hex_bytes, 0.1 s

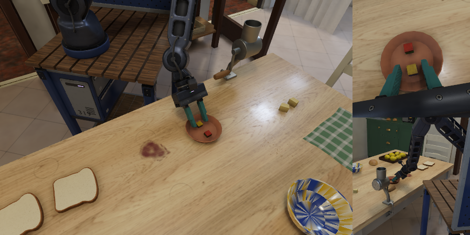R 89 576 501, 37 73 -57, -84 0 -54, 40. Camera 604, 1 75 67, 100 -2 0

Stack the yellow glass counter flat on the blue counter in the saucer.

82E8027C2800800800A36
